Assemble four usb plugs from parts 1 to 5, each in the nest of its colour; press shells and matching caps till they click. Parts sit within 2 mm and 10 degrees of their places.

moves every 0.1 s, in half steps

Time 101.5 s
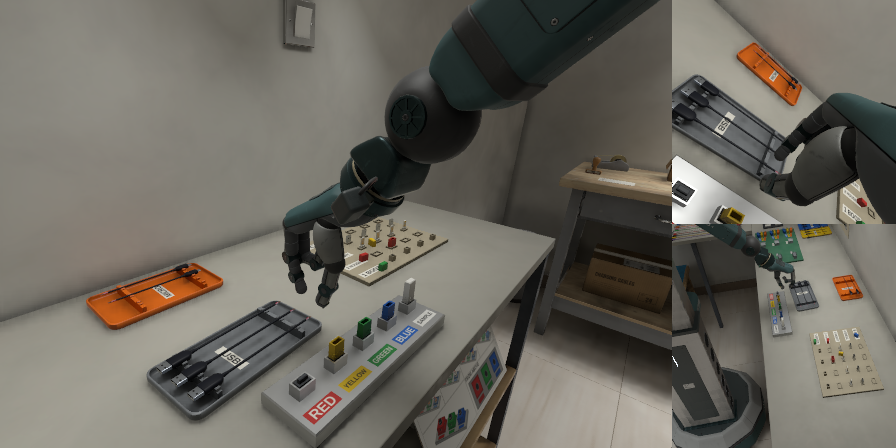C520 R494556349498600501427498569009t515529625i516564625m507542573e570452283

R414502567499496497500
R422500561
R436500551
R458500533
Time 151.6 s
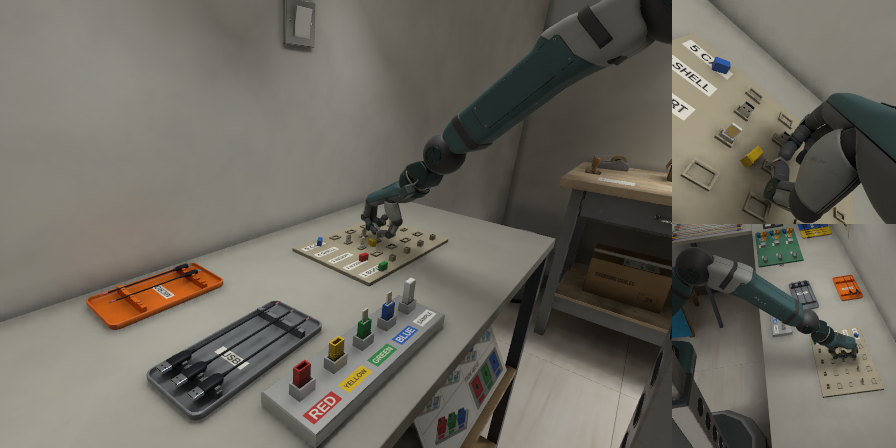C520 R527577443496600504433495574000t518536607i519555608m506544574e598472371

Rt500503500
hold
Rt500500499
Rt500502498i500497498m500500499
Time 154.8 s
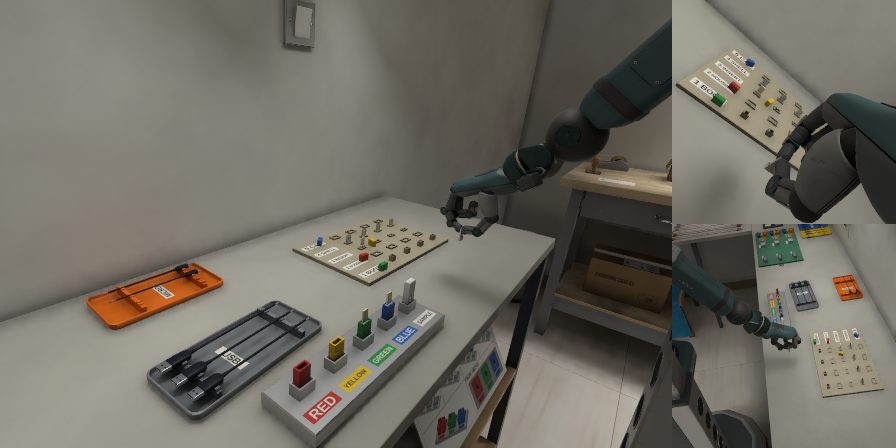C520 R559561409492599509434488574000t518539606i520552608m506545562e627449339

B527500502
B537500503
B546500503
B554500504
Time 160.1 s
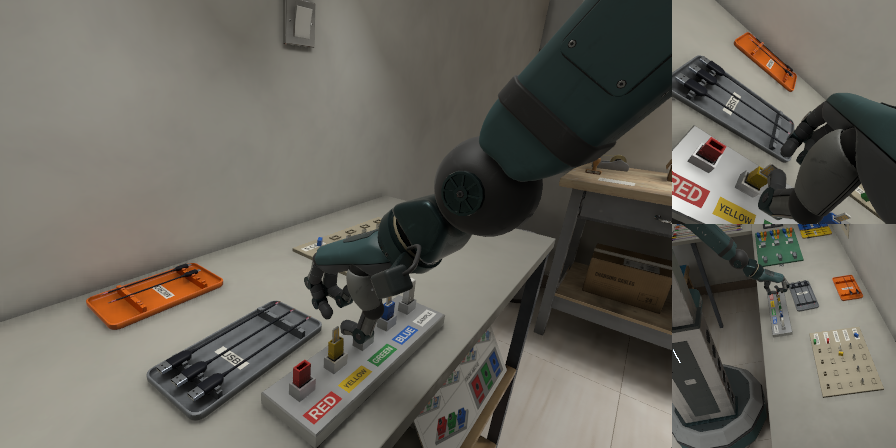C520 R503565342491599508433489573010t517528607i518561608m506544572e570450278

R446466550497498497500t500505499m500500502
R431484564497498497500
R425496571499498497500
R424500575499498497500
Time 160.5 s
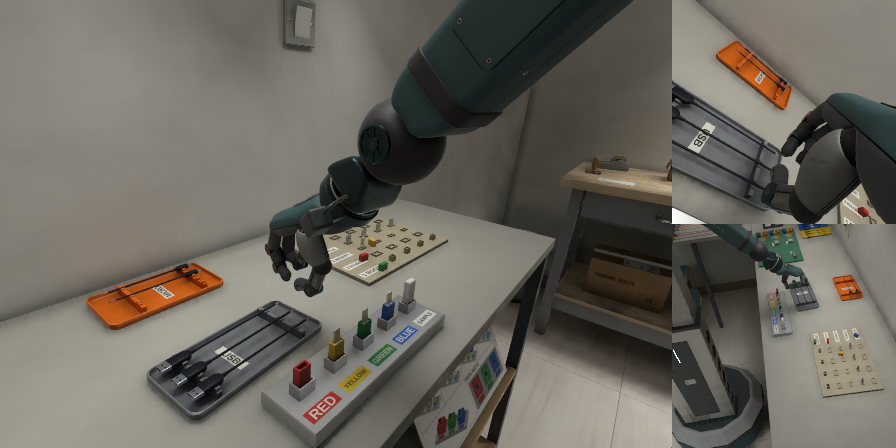C520 R488560357494600505431493572005t517533606i518561608m506544574e562454285

R424500575499498497500
R425500573
R431500564500498500500
R446500552501498498500
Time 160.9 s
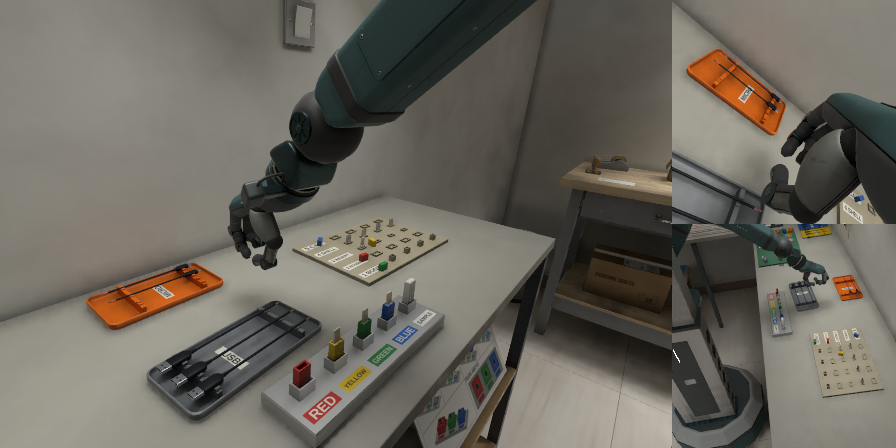C520 R474561371496600504431495572005t517533606i518561608m506544574e551463297

R464500535
R484500516
hold
hold
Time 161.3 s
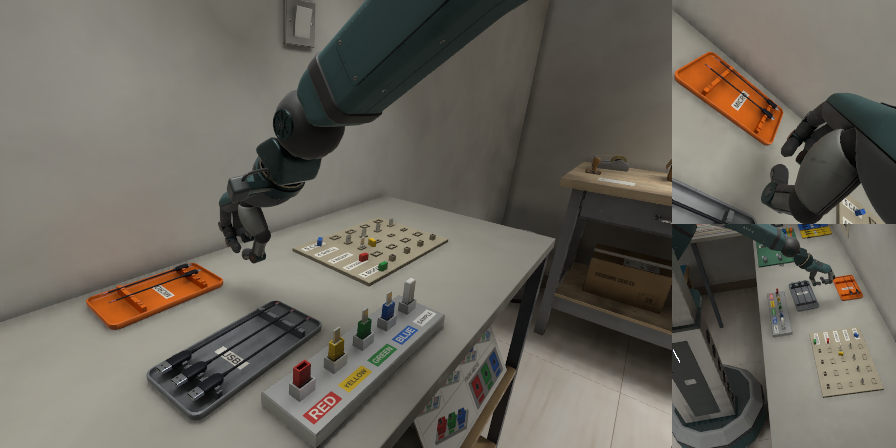C520 R470561375497600504430495571005t517533606i518561608m506544574e548466300

hold
B497500500
B489500499
B477500498
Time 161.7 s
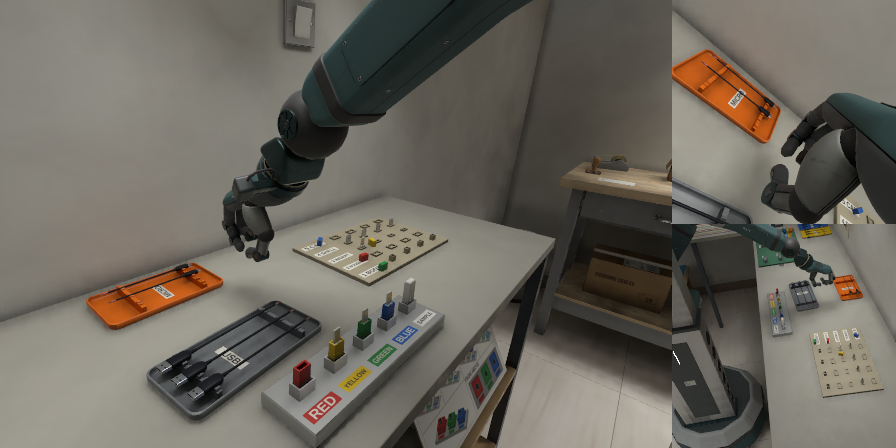C520 R471561377497600504430495571005t517533606i518561608m506544574e549466301

B464500497
B453500496
B446500495
B440500495
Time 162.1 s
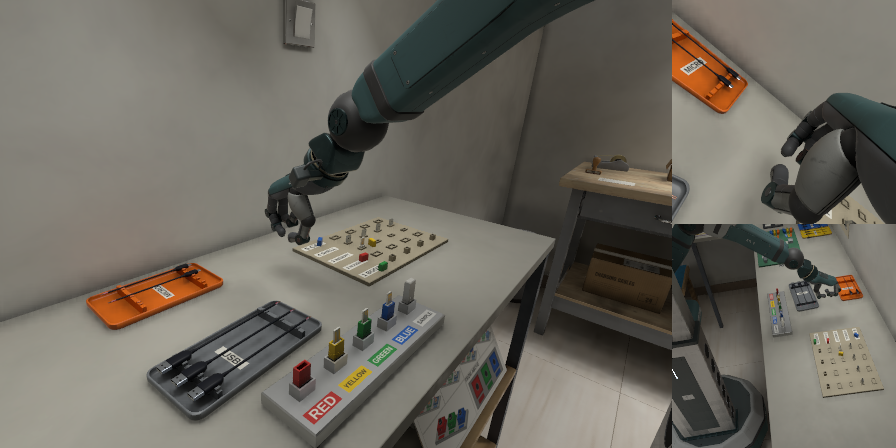C520 R486561395497600504431495572005t517533606i518561608m506544574e561466316

B436500495
B435500495
B437500495
B441500495
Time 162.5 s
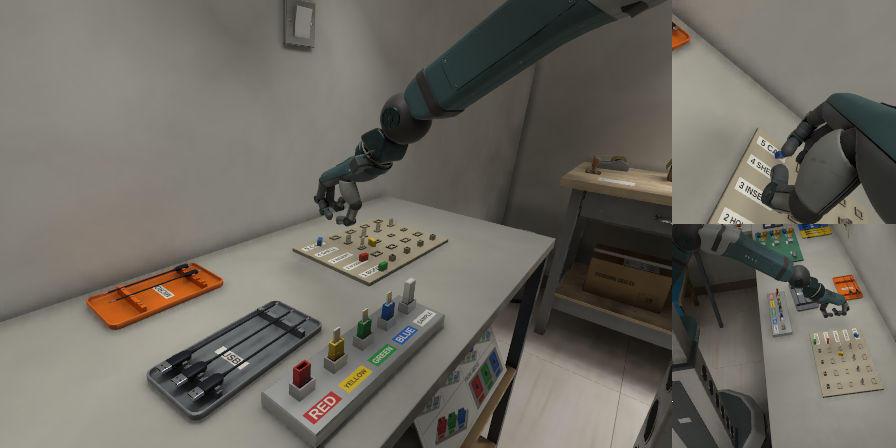C520 R505561418497600504432495573005t517533606i518561608m506544574e579466338

B448500495
B457500496
B468500497
B480500498
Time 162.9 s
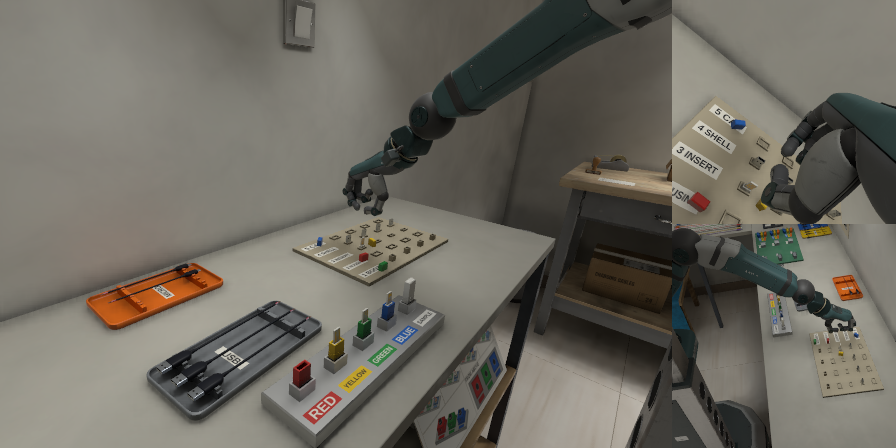C520 R517561432497600504433495574005t517533606i518561608m506544574e592466353

B491500499
hold
hold
hold
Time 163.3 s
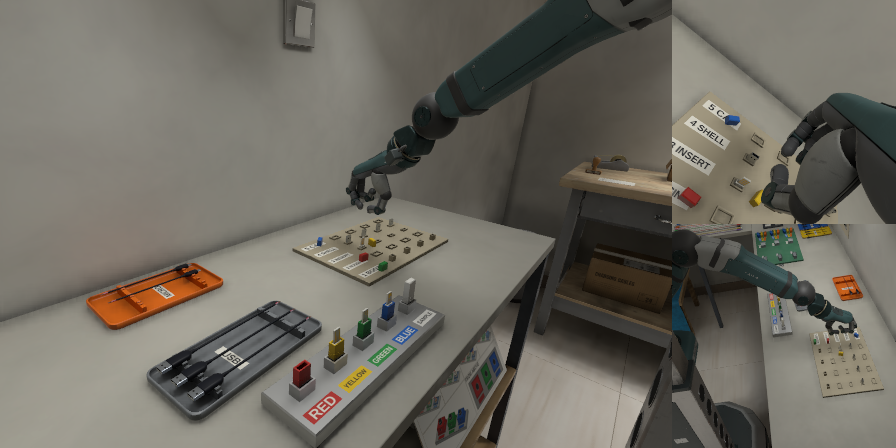C520 R518561433497600504433495574005t517533606i518561608m506544574e594466355

hold
R500522500 B500500500
R499542497
R498552499
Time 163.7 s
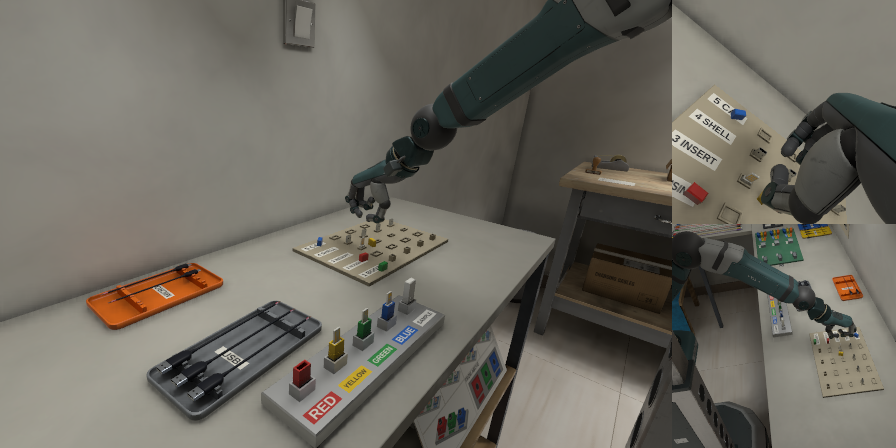C520 R518566433497600504433495574005t517533606i518561608m506544574e592468356

R499550497
R501544498
R500536500
R500528500
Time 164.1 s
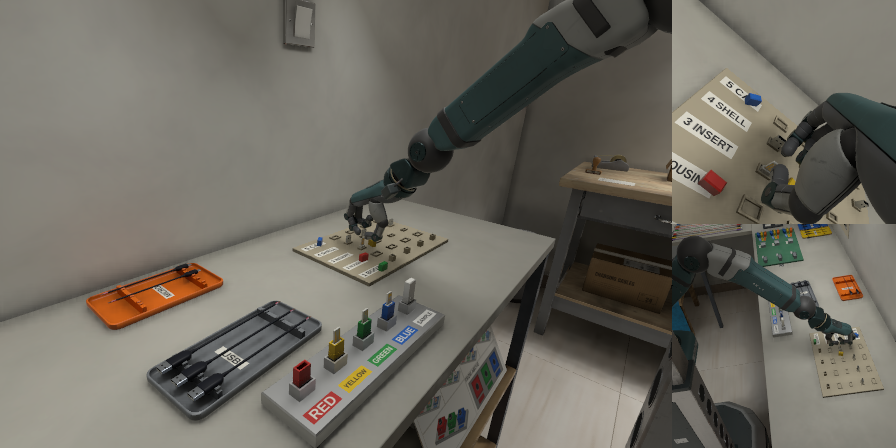C520 R518575433497600504433495574005t517533606i518561608m506544574e590471359

R500518500
R500510500
hold
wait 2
Rt500503500i500495500
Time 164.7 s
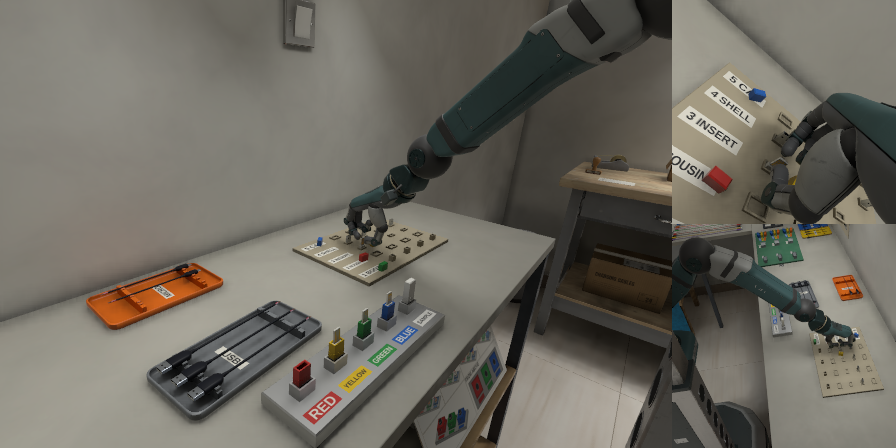C520 R518577433497600504433495574005t517533606i518561608m506544574e589472360

hold
hold
Rt500502500i500495500
Rt500502500
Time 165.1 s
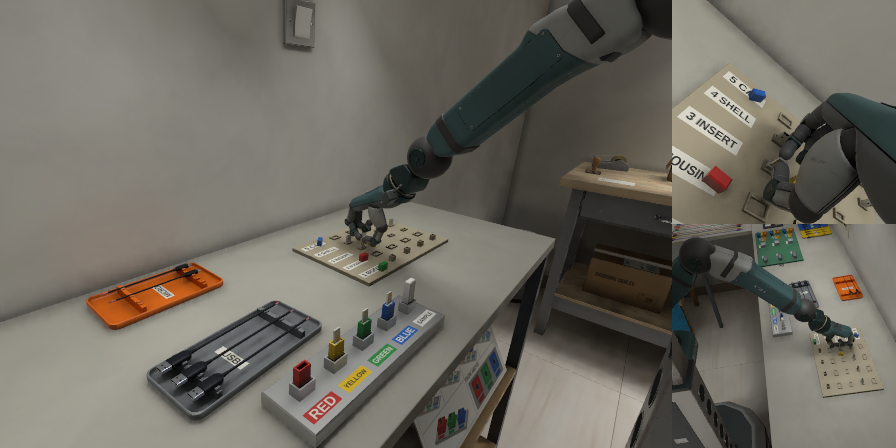C520 R518577433497600504433495574000t517536606i519556608m506544574e589472360

Rt500502500i501495500
Rt500503500
Rt500503500
Rt500500499i500499499
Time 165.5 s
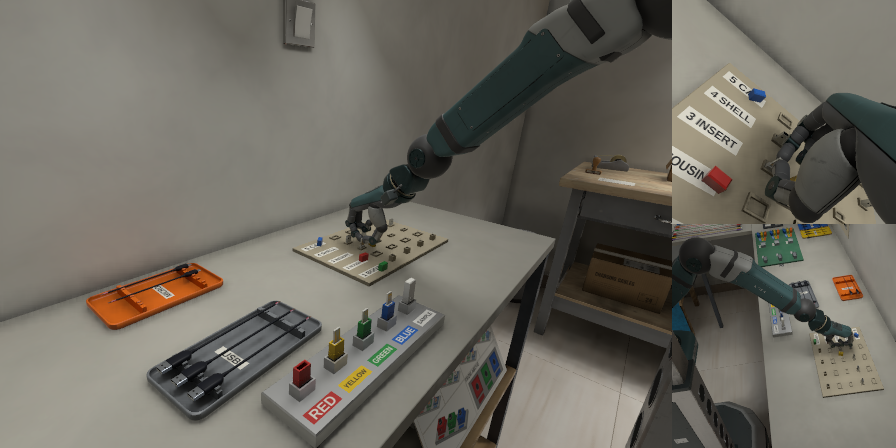C520 R518577433497600504433495574000t517538607i519552608m506544574e589472360

Rt500501498i500497498m500500499
Rt501503498i501495497m500500497
Rt501504498
Rt501505498m500500497
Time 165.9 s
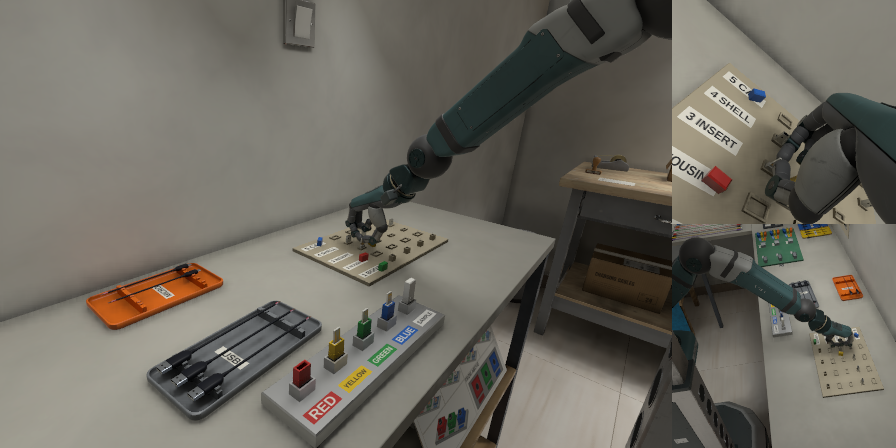C520 R518577433497600504433495574000t518538606i520551608m506544572e589472360

Rm500500497
Rm500500497
Ri500495497m500500497
R501496498m500500497
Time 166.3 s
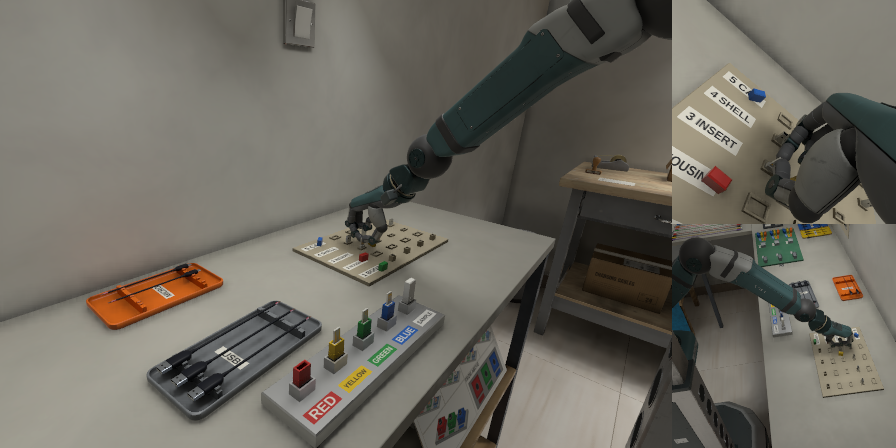C520 R518577433497600504433495574000t518538606i520551608m506544568e589472360

R501492498
R500476500m500500497
R500456500
R510438488
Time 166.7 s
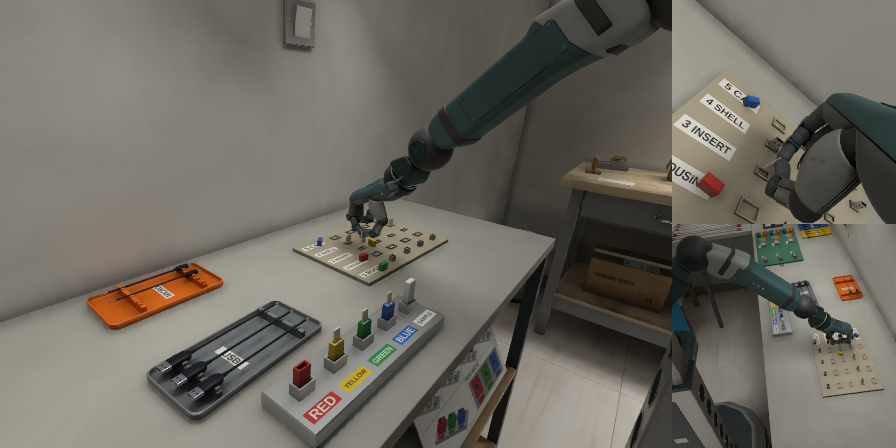C520 R518572433497600504433495574000t518538606i519551608m507544565e590470358

R528428471501500503500m500501498
R547440452
R561468433501502503500
R570492424501502503500
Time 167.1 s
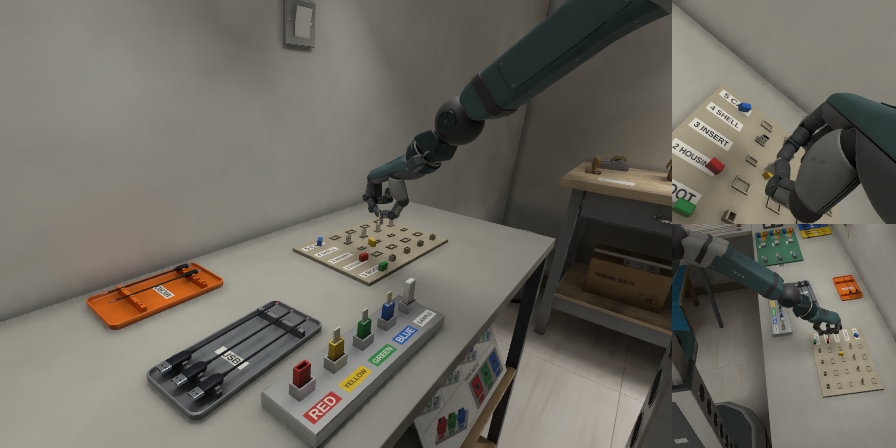C520 R527561423495600506433492574000t518538606i519551608m507545563e600459348

R573500420501500503500
R573500422501500503500
R573502422501500503500
R565502428502500501500
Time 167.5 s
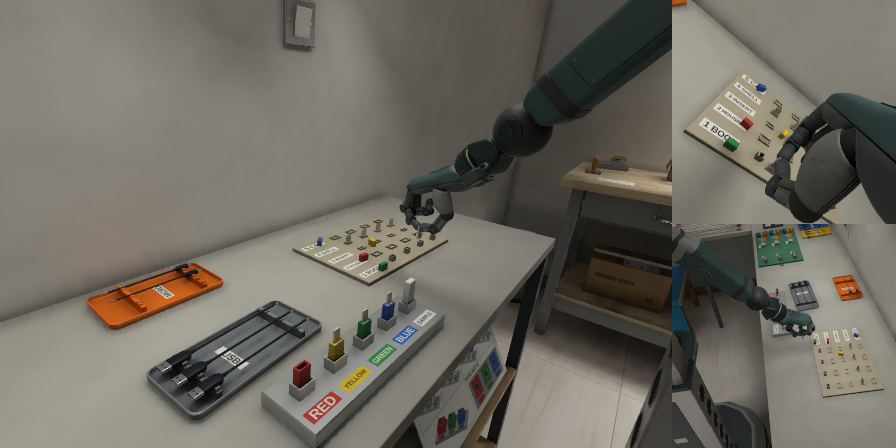C520 R541560409492599508434489575000t518538606i519551608m507545563e612451335

R554500442500500500500
R535502463500500500500
R516502484
hold
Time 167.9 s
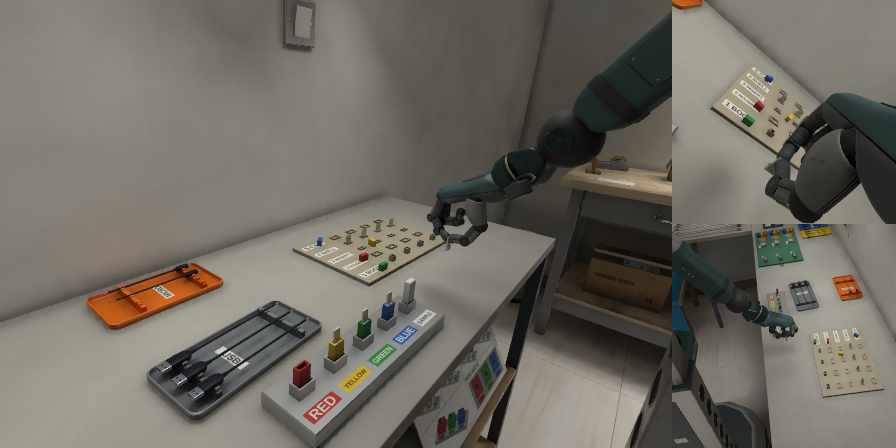C520 R551561398491599509434488574000t518538606i519551608m507545563e618449328

hold
hold
B506500500
B515500501
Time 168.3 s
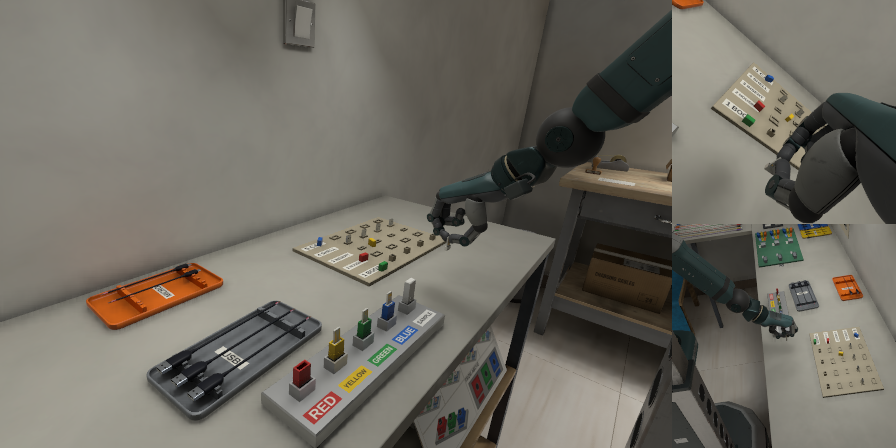C520 R550561398492599508434488574000t518538606i519551608m507545563e617449328

B527500501
B537500502
B547500503
B554500503
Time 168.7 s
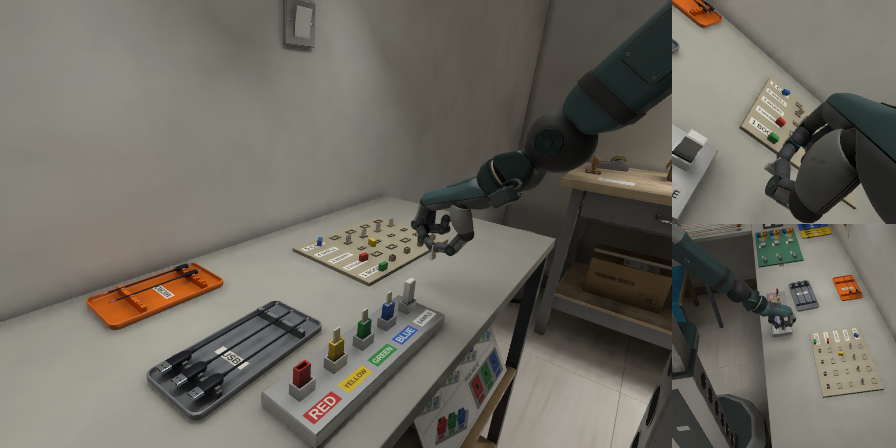C520 R540561386492599508434488574000t518538606i519551608m507545563e607449316

B560500503
B564500503
B567500504
B567500504
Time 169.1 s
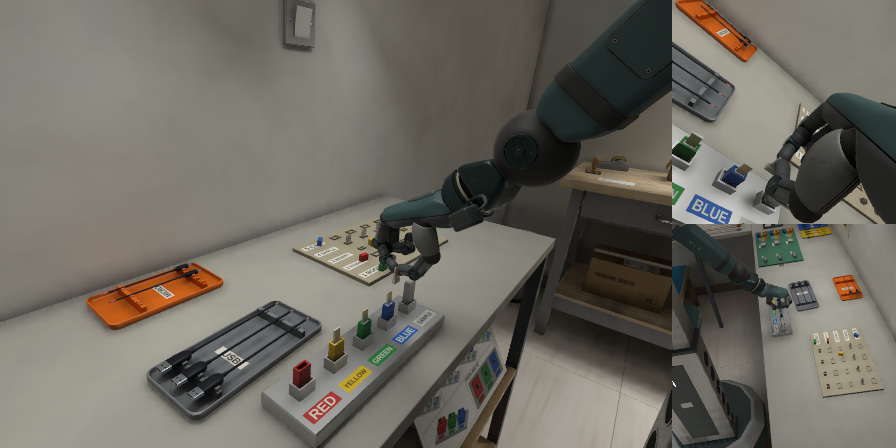C520 R521561364492599508433488574000t518538606i519551608m507545563e590449296

B565500504
B562500503
B557500503
B549500502
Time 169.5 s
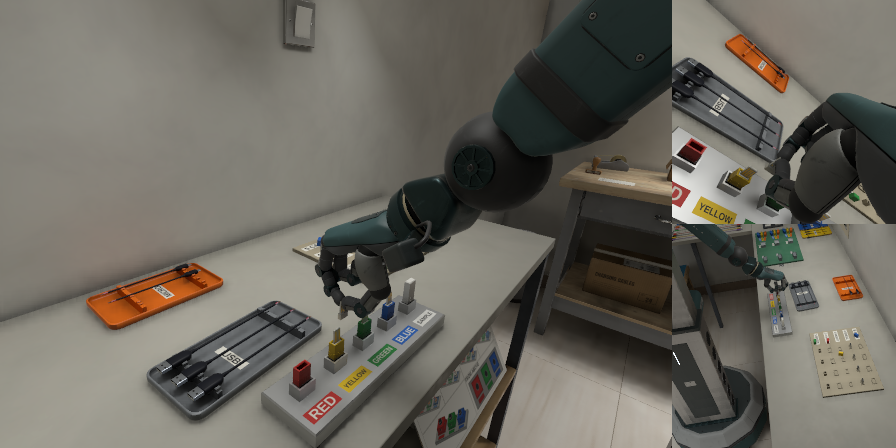C520 R505561345492599508433488573000t518538606i519551608m507545563e572449275

B540500502
B531500502
B520500501
B509500500
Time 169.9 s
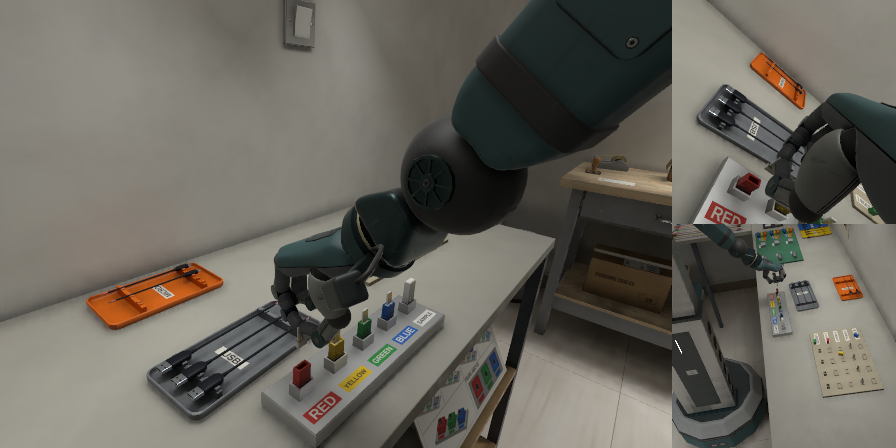C520 R494561331492599509432488573000t518538606i519551608m507545563e563449264

hold
hold
hold
hold
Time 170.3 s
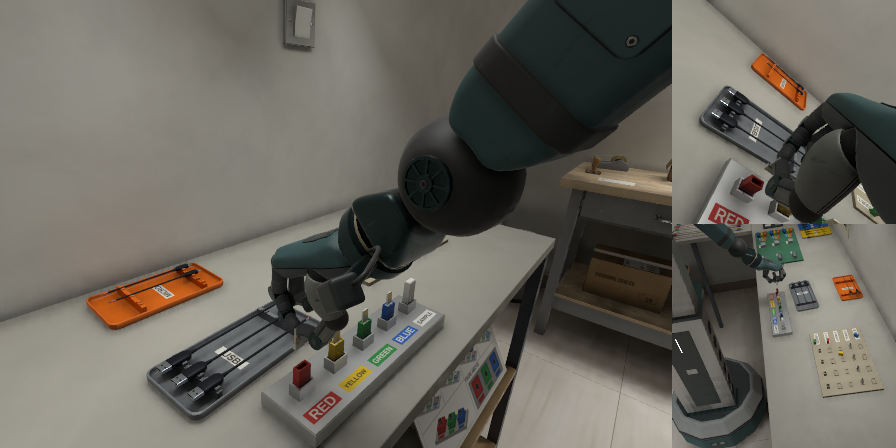C520 R494561331492599508432488573000t518538606i519551608m507545563e563449264

hold
R504512499498502499500
R507524498496504499500
R504526499496502499500
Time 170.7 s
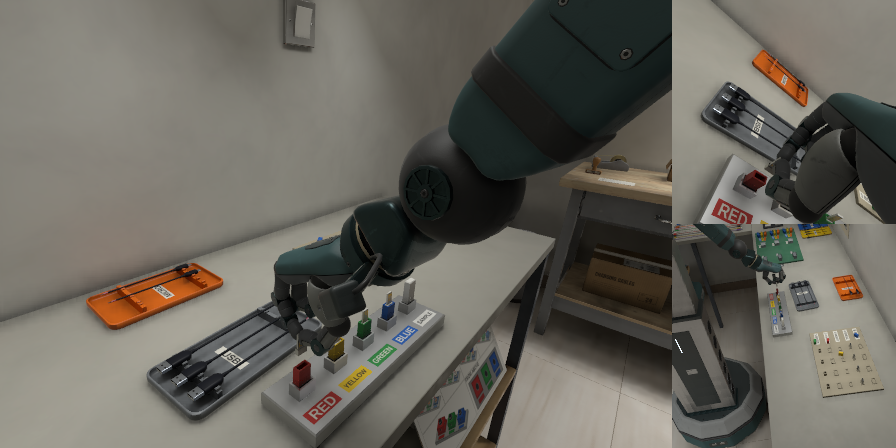C520 R495563331492599507433489574000t518538606i519551608m507545563e562449265

R502520501
hold
R501502498
R501500498
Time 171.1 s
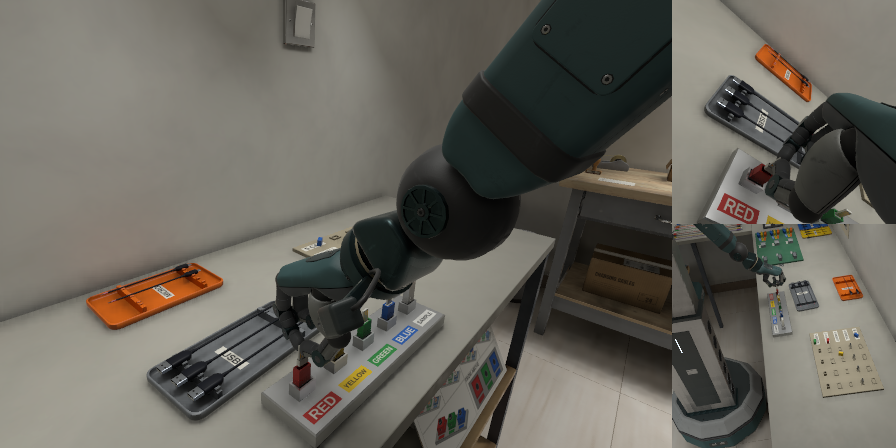C520 R495566331492600506433490574000t518538606i519551608m507545563e560450266

hold
hold
R500502500502500501500
R500504500503500503500
R500508500
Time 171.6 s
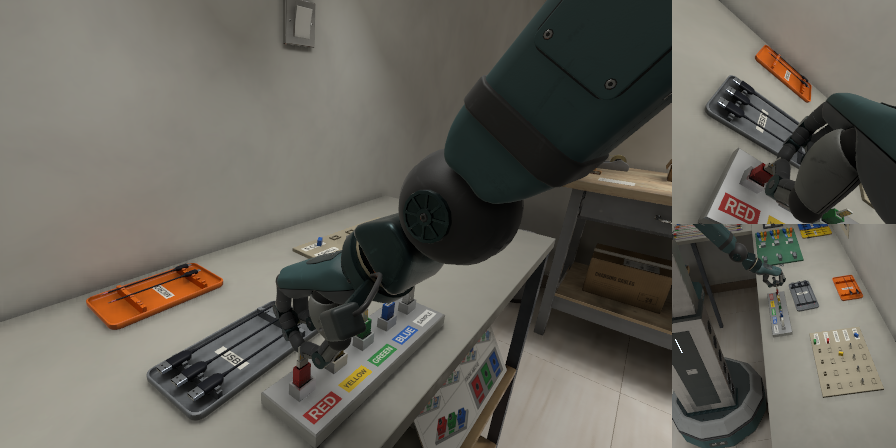C520 R495566331491599508433489574000t518538606i519551608m507545563e560450267

R500510500
R499510502
R499512502
R500512500
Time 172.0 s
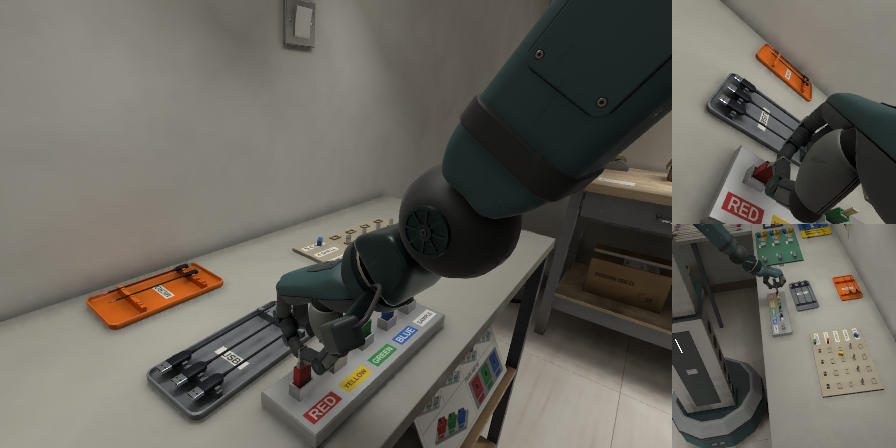C520 R495568331491599508434488574000t518538606i519551608m507545563e559450268

R500512500
R500512500
R500508500
R500506500
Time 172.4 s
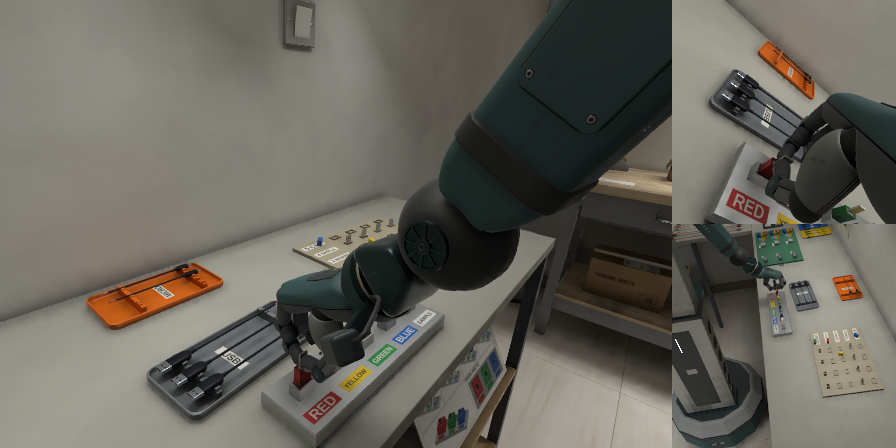C520 R495570331491599508434488574000t518538606i519551608m507545563e558451269

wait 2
Rt500503499i501496498
Rt500501500i500499500
Rt500499500i500501500
Rt500496500i499503500
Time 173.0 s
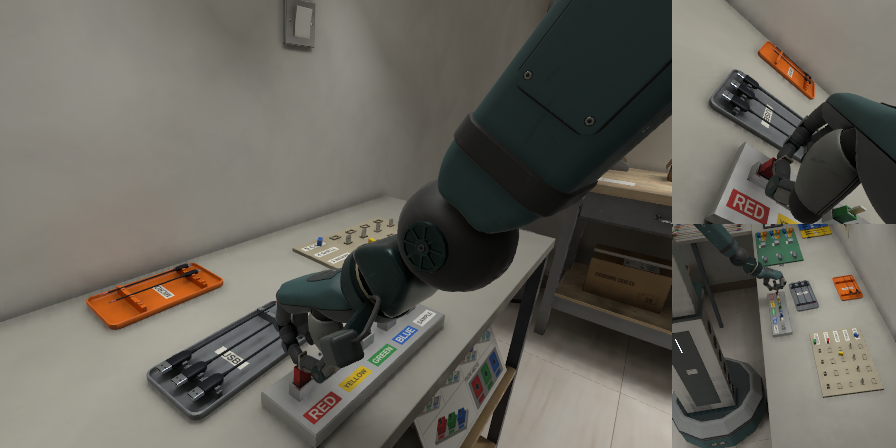C520 R495570331491599508434488574000t518538605i519552607m507545563e557451270

Rt500494501i499506500
Rt500490502i498512500m500499505
Rt500490503m500499506
Rt500491502i499505500m500500506
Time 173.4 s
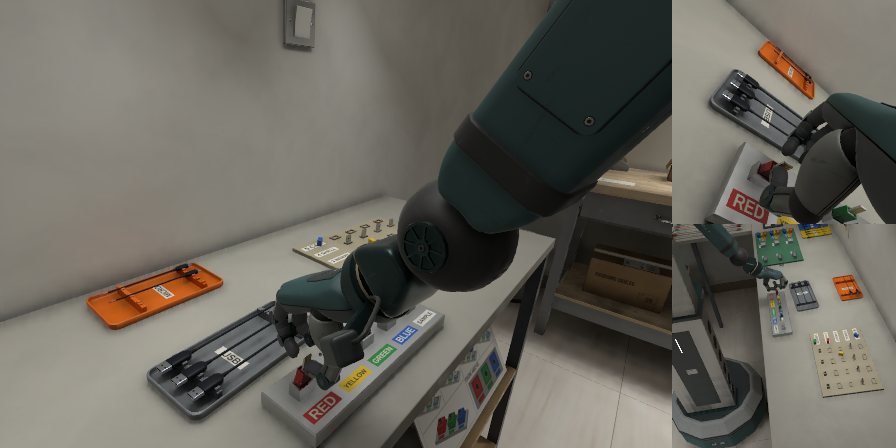C520 R495570331491599508434488574009t517529606i518563607m507544568e557451270

R500500500m500500506
R500484500t500496501m500500505
R497464501t500504500i500499500m500500502
R481452515498500499500t500506499m500500502
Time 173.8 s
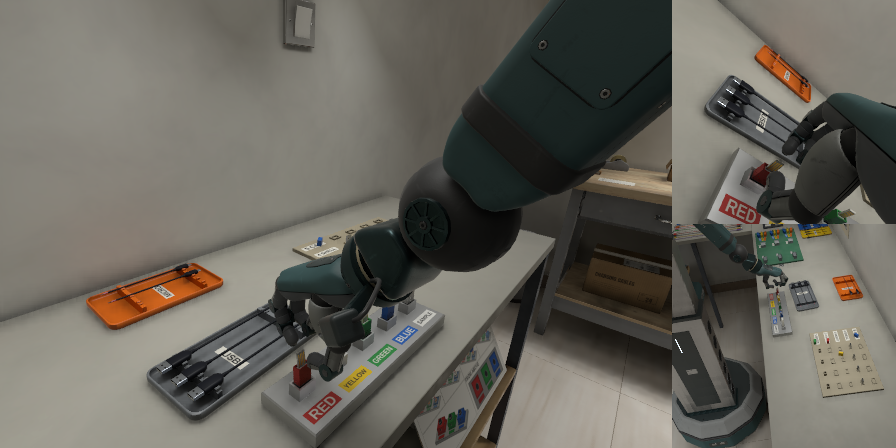C520 R495567331491599508434488574013t517526607i518563607m507544572e560450267

R458456533497498497500
R438474552495496494500
R424492560497496495500
R419500563497496497500t500501500
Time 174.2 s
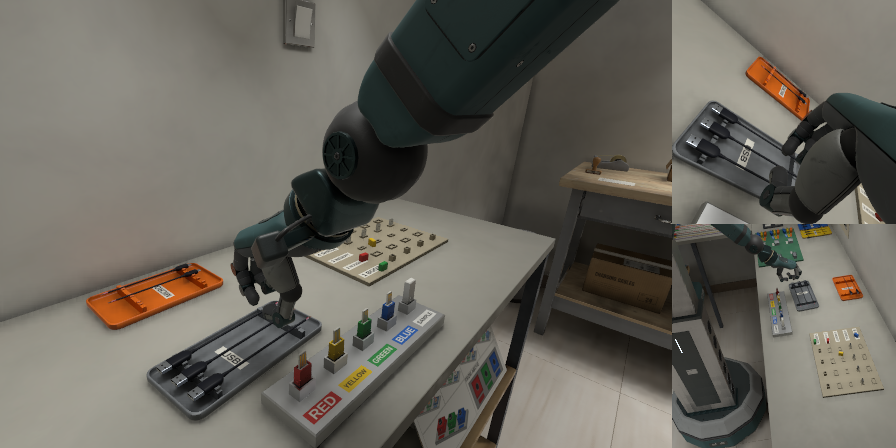C520 R480561343495600504431493572008t517531606i518563607m507544574e554453272

R419500565497496497500
R421500563497496497500
R419500563497496497500
R419500563497498497500
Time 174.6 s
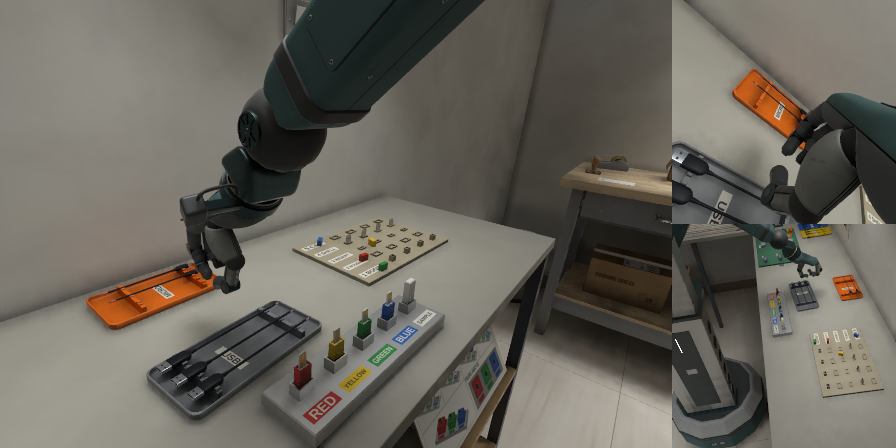C520 R463561356498600501429498571007t517532606i518563607m507544574e542461284

R424500560499498497500
R438500552499498497500
R453500537
R474500521500498500500
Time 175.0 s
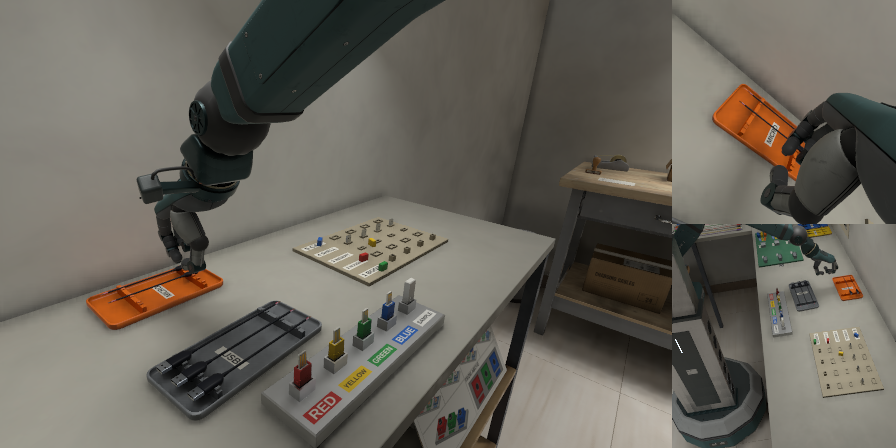C520 R451561366500600499429501570007t517532606i518563607m507544574e532471292

hold
R500498500
hold
R502500501
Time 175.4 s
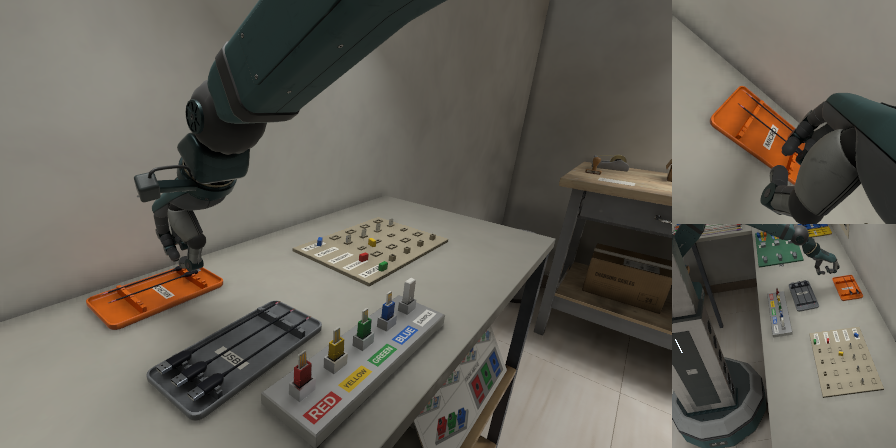C520 R451561366500600500428500570007t517532606i518563607m507544574e532472293

B496500501
B489500501
B480500500
B472500499
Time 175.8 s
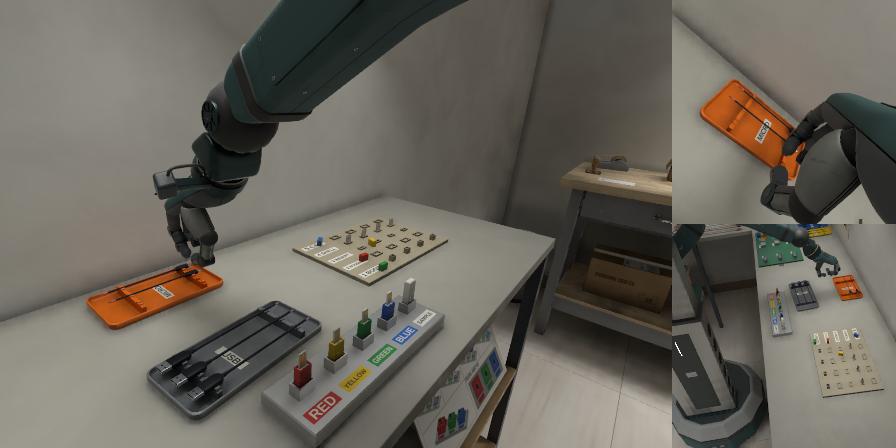C520 R455561371500600500428500570007t517532606i518563607m507544574e535472296

B464500499
B457500499
B451500499
B445500499
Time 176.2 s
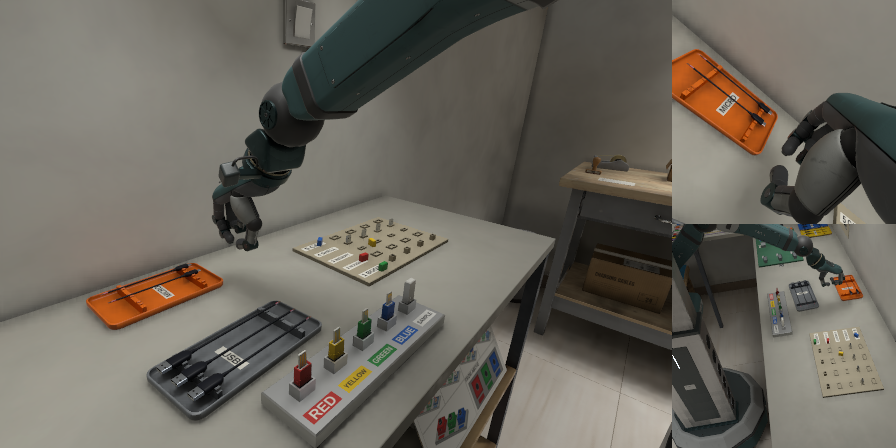C520 R467561386500600500428500570007t517532606i518563607m507544574e546472310

B439500499
B436500499
B433500499
R498500499500500500500 B430500498
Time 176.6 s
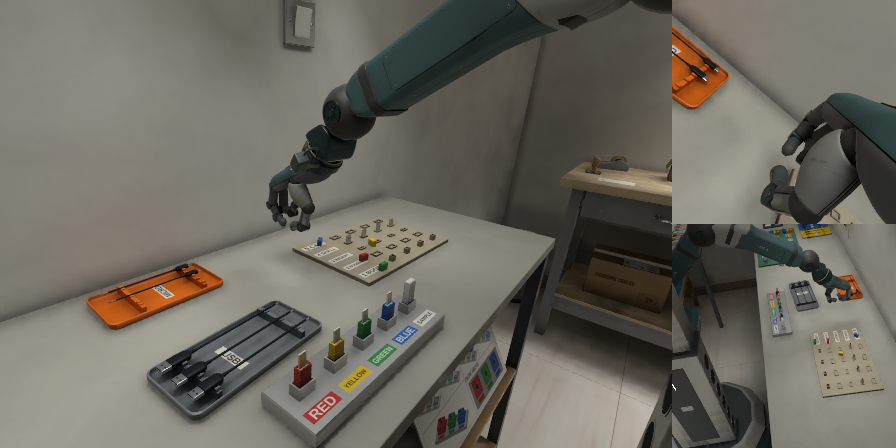C520 R485561408500600500428500570007t517532606i518563607m507544574e564472331

B429500498
B428500499
B429500499
B431500499
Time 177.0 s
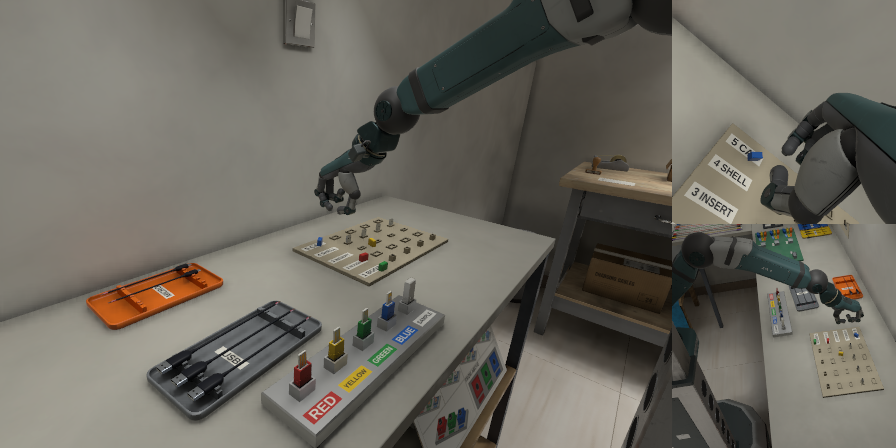C520 R506561432500600500429500570007t517532606i518563607m507544574e583472355

B433500499
B436500499
B441500499
B446500499
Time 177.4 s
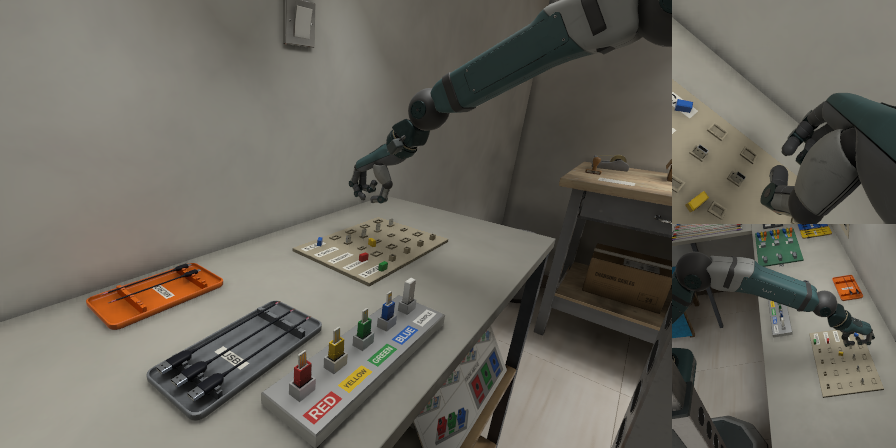C520 R521561451500600500429500570007t517532606i518563607m507544574e601472377

B452500499
B459500499
B466500500
B474500500
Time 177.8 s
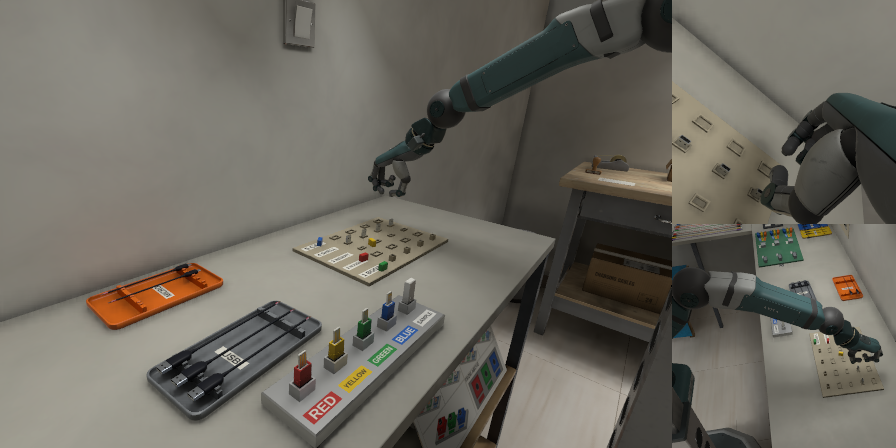C520 R534561466500600500429500570007t517532606i518563607m507544574e613472391

B482500500
B490500500
hold
hold
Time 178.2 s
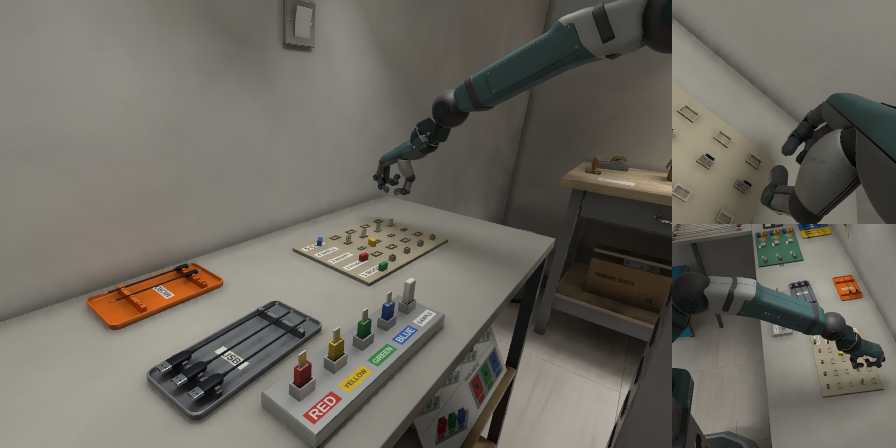C520 R537561469500600500429500571007t517532606i518563607m507544574e617472395

hold
hold
hold
R503524499
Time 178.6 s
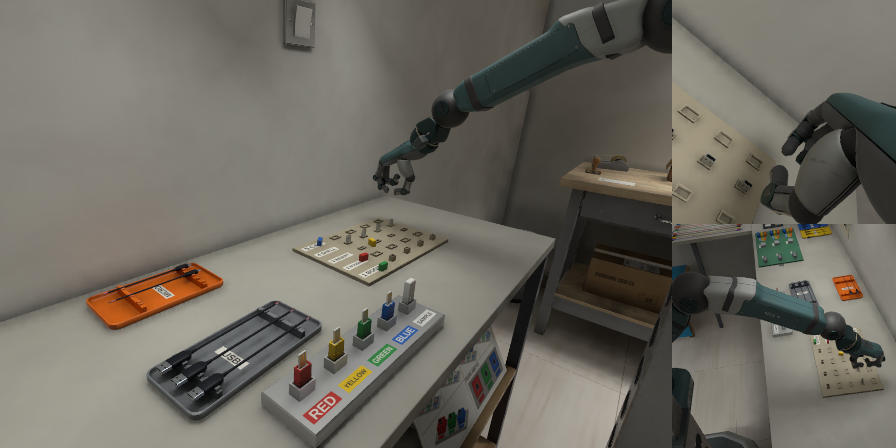C520 R537561469500600500429500571007t517532606i518563607m507544574e617472395

R506546500
R508556502500502500500
R508554502
R504550499
